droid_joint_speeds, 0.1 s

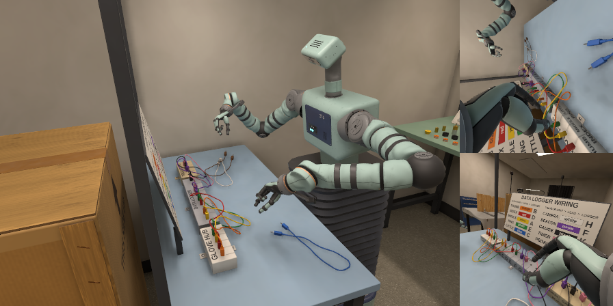R joints 22 44 18 124 111 -97 56, 444 -235 1059, 0 63 -77, 95 25 20, 14, tips 12 21 105, 13 58 106, 5 37 62. L joints 35 91 -37 123 105 -31 -62, 479 268 975, 67 -2 -75, 1 100 -1, 15, tips 13 -20 105, 12 -59 106, 6 -36 62. Torso joints 248. Base. Camera 796 1044 1535, -26 -88 -40, -95 30 -5

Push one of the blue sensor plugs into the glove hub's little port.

[0.16, -0.03, -0.18, -0.12, -0.13, 0.00, 0.03, 0.83, 0.000, 0.000, 0.000, 0.000, 0.000, 0.000, 0.000, 0.000, 0.000, 0.00, -0.15, -0.01, -0.24, 0.25, -0.11, -0.27, 0.83, 0.000, 0.000, 0.000, 0.000, 0.000, 0.000, 0.000, 0.000, 0.000, 0.000, -0.150, -0.134, -0.01]
